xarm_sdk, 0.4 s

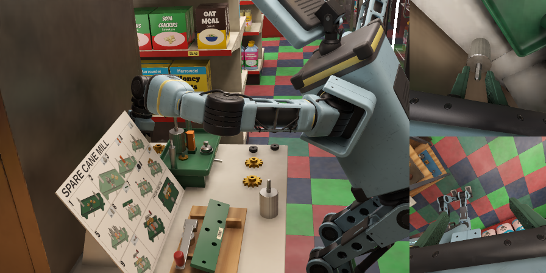R 292 -318 299, 0 0 -100, 0 -100 0, 110. L 624 434 101, 19 25 -95, -78 62 0, 30. Base. Camera -130 1450 741, 40 -80 -44, -91 -42 -7
right.set_servo_cartesian([292.5, -318.1, 298.7, -180.0, 0.0, 0.0])
right.set_gripper_position(850)
left.set_servo_cartesian([623.6, 434.4, 100.6, 179.7, 18.1, -128.4])
left.set_gripper_position(231)
base.move(0.0, 0.0, 0.0)

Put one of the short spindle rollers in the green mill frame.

right.set_servo_cartesian([292.5, -318.0, 298.6, -180.0, 0.0, 0.0])
left.set_servo_cartesian([623.3, 434.4, 100.5, 179.7, 18.1, -128.4])
left.set_gripper_position(0)
base.move(0.0, 0.1, 0.0)
